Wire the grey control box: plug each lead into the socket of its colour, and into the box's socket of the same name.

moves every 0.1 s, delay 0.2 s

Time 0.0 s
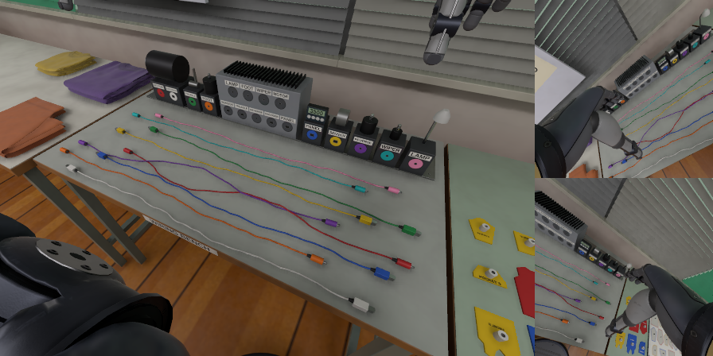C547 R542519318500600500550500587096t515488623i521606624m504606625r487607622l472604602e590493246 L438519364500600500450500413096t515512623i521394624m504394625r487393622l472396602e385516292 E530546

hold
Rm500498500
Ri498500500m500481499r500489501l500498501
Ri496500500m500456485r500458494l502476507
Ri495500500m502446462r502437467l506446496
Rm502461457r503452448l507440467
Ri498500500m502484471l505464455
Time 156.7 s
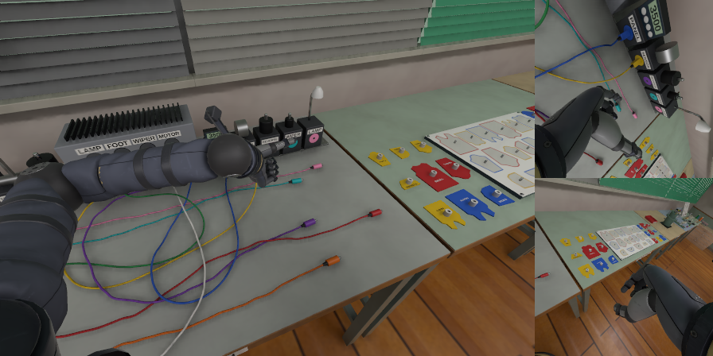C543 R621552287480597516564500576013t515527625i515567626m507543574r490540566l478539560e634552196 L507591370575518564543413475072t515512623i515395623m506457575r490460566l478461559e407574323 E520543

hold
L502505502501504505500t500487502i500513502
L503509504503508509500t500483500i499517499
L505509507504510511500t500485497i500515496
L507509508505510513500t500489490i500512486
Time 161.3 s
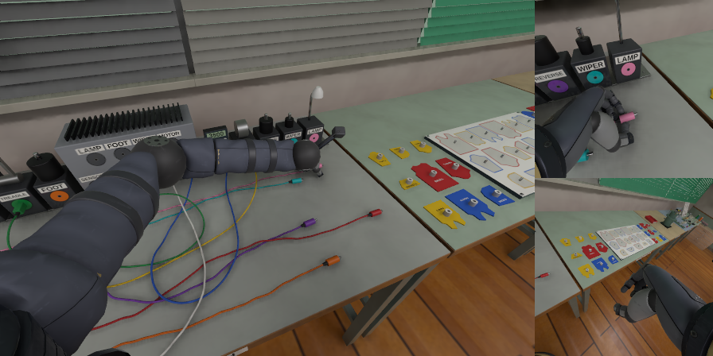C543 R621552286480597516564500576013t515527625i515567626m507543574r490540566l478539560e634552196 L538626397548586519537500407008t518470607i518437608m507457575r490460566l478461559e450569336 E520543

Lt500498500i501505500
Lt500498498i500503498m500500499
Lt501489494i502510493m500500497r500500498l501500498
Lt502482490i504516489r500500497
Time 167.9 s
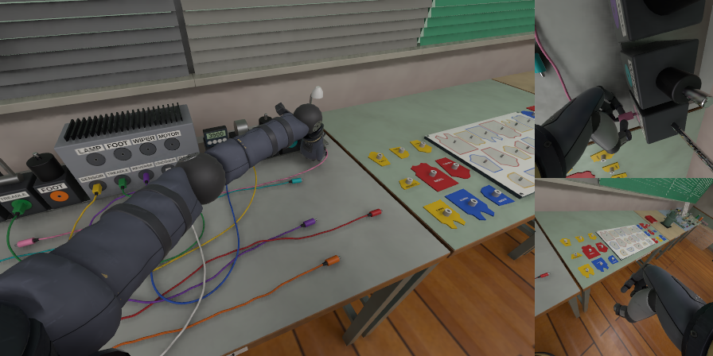C542 R621552286480597516564500576013t515527625i515567626m507543574r490540566l478539560e634552196 L544614419561533572529406517002t516465605i518442608m507455563r489457556l478458551e469575332 E520543

L493498510499499499500m500500499
L492498512499499500500
L491498513499499500500
L490498514499499500500
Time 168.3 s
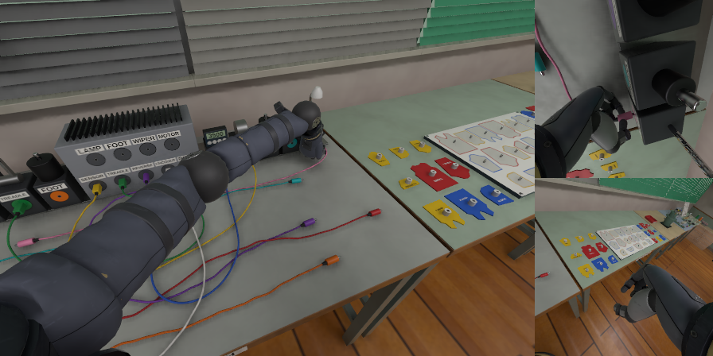C542 R621552287480597516564500576013t515527625i515567626m507543574r490540566l478539560e634552197 L543614420561534572528406520001t515464605i518442608m507455563r489457556l478458551e470574332 E520543

L491498511
L491498510500499500500
hold
hold
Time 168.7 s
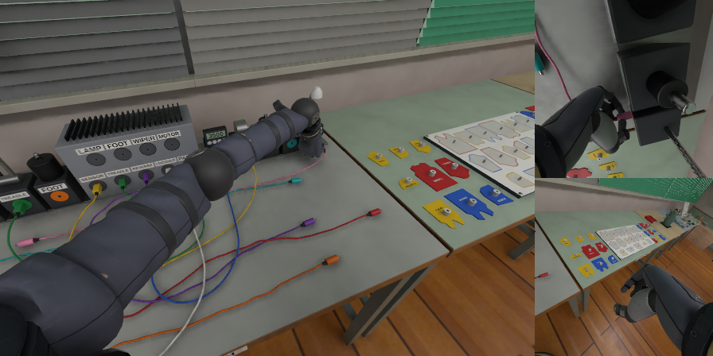C542 R621552287480597517564500576013t515527625i515567626m507543574r490540566l478539560e634552197 L542614422561535571528407523000t514463604i518441608m507455563r489457556l478458551e472572332 E520543

L495498506t507477485i506527481
L498497503t506483491i505521487m500501503r500501501l501501501
L499497502t504496499i501507496m500501506r501502505l501502505
Lt503505501i500496499m500501510r500501506l501502507
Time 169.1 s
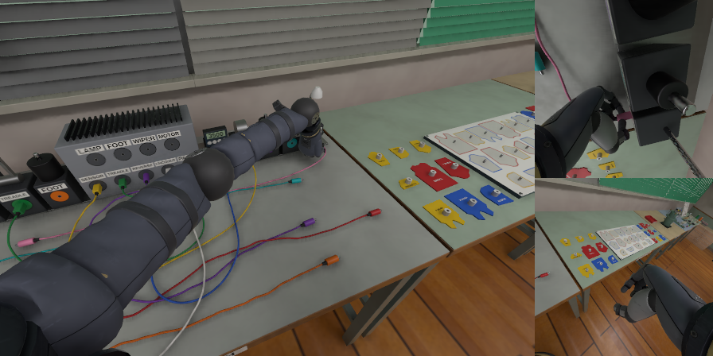C542 R621552287480597517564500576013t515527625i515567626m507543574r490540566l478539560e634552197 L542614421560535572527407523000t514463605i518441608m507455563r489457556l478458551e472572332 E520543

R500500499 L499497503t503507502i499495500m500501508r500501504
L500498502500501500500t502507502i499496500m499500505r500500502l500501504
Lt501503501i500498500r500500502
Lr500500502
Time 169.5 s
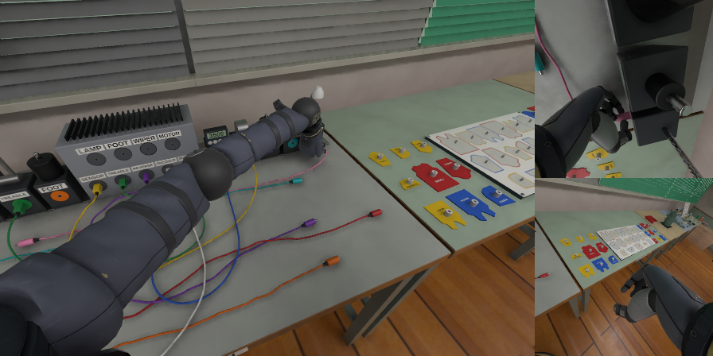C543 R621552286480597516565500576013t515527625i515567626m507543574r490540566l478539560e634552196 L543613421560535572528407523006t517468606i518437608m507457572r490459562l479460558e472572331 E520543

L500499499t500501499i500498499m500500501r500500502
L496496494
L491493488t499502500r500501501
L490490485502504503500
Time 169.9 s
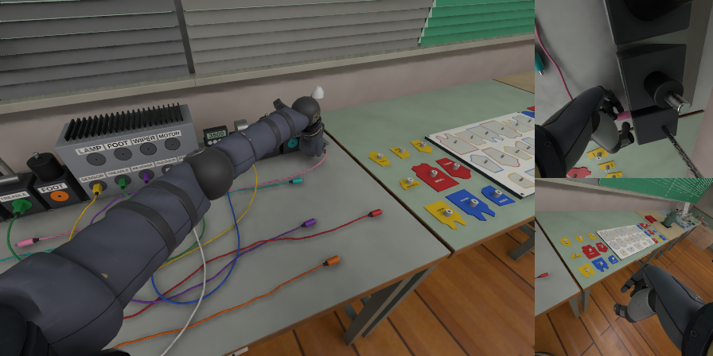C543 R621552286480597516564500576013t515527625i515567626m507543574r490540566l478539560e634552196 L543613421561535571528407523011t518471607i518434608m506457574r490459565l479461560e472572331 E520543

L493489485504508506500
L494490486506511509500i500500501
R500500501 L494492488507513510500
L494494488507514510500
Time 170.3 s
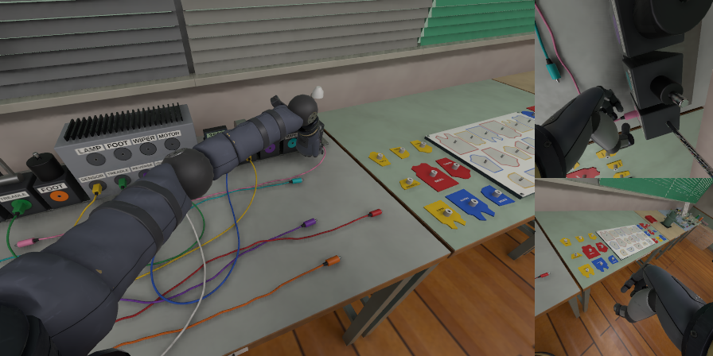C543 R621552286480597516564500576013t515527625i515567626m507543574r490540566l478539560e634552196 L539609414564536568535408516013t517473607i518433607m506457574r490460566l479461560e459574334 E520543

L493495488507514510500
L493496487507514511500
L493496487507514511500
L493498486507514510500
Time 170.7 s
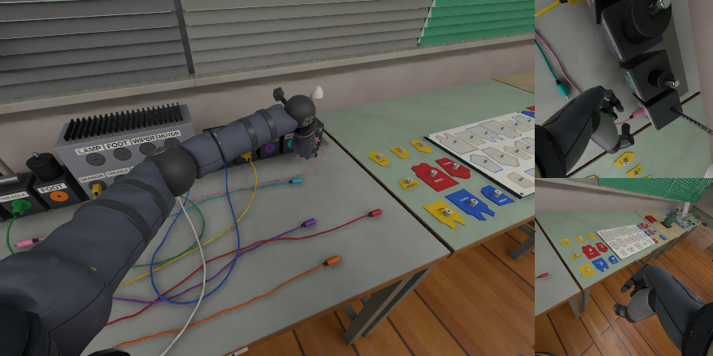C543 R621552287480597516564501576013t515527625i515567626m507543574r490540566l478539560e634552196 L537607409570539560549413500013t517473607i518433608m506457574r490460566l479461560e453573334 E520543

L492499486507514510500
L492500487507514511500
L492500487507514511500
L492501486507514510500
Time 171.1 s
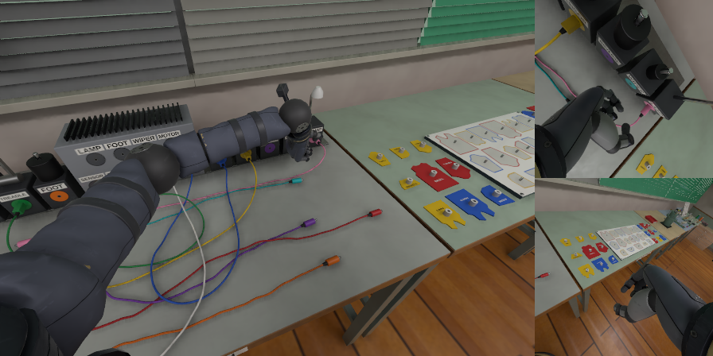C543 R621552287480597516564501576013t515527625i515567626m507543574r490540566l478539560e634552196 L534606403575545549560422479013t517473607i518433608m506457574r490460566l479461560e446572335 E520543

L491502487507514510500
L492502487507514510500
L492503487507514511500
L492503488507513511500
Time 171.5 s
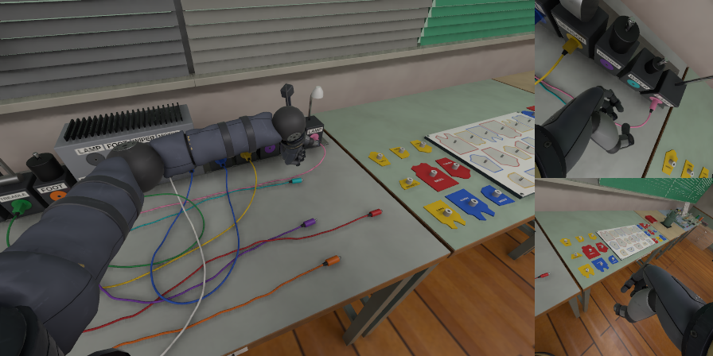C543 R621552287480597516564501576013t515527625i515567626m507543574r490540566l478539560e634552196 L530607397576552538564436458013t517473607i518433608m506457574r490460566l479461560e439571334 E520543

L492504488507513510500
L493504488506514510500
L492505489506514511500
L493505489507514511500
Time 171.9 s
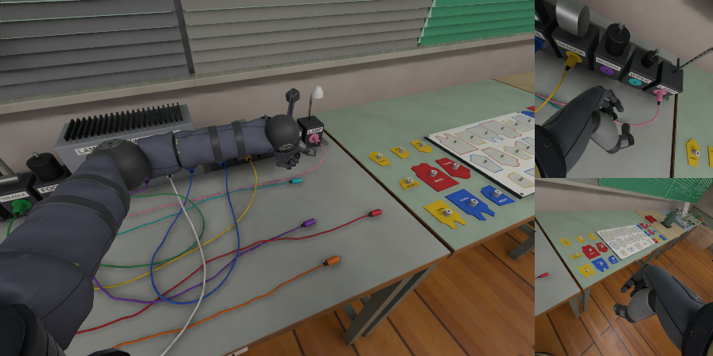C543 R621552287480597516564501576013t515527625i515567626m507543574r490540566l478539560e634552196 L527608391574561529563452439013t517473607i518433608m506457574r490460566l479461560e433570334 E520543

L494506490507514510500
L495505491507514510500
L494505492507514510500
L495506492507514511500
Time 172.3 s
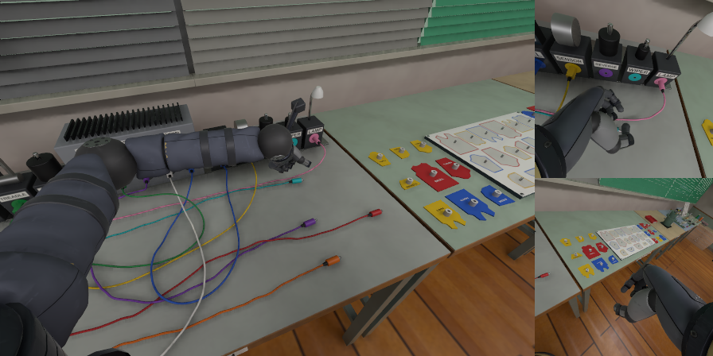C543 R621552287480597516564501576013t515527625i515567626m507543574r490540566l478539560e634552196 L524611386569570520555468423013t517473607i518433608m506457574r490460566l479461560e428568333 E520543

L496506493507514511500
L497506494507514510500
L498505495507513510500
L498506497507513510500
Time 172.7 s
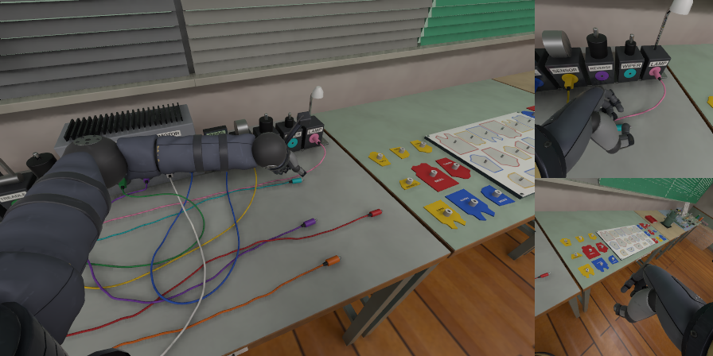C543 R621552287480597516564500576013t515527625i515567626m507543574r490540566l478539560e634552196 L521614382560578514541485410013t517473607i518433608m506457574r490460566l479461560e425567332 E520543

L499506498506512509500
L500506499503507505500
L500505499
L500504499500500500500
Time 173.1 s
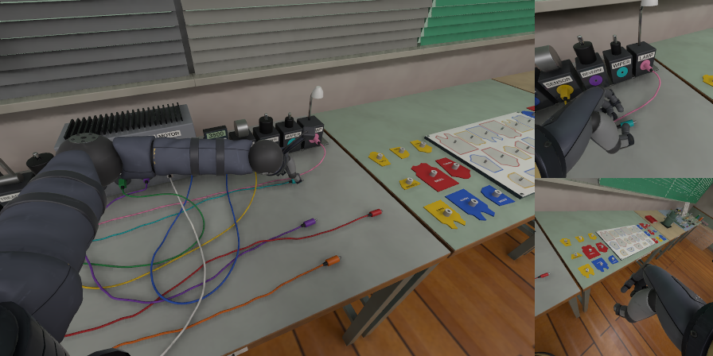C543 R621552287480597516564500576013t515527625i515567626m507543574r490540566l478539560e634552196 L520617381551585512523499403013t517473607i518433608m506457574r490460566l479461560e423565332 E520543

hold
hold
hold
hold
